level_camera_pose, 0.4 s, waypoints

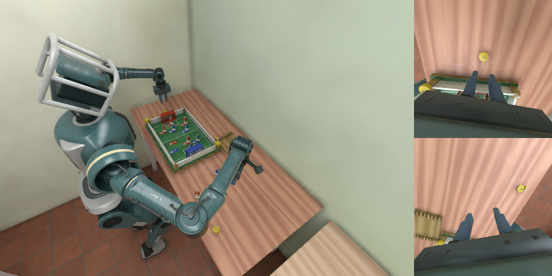R 133 717 459, 0 100 0, -41 0 -91, 46. L -302 805 1154, -1 100 0, 91 1 43, 25. Base. Camera 925, 1 72 70, 100 -1 0
R533679365500600500459500409046 L425701539499600500591501543025 B500500500

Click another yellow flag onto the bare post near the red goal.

L422709543500600500591501542025
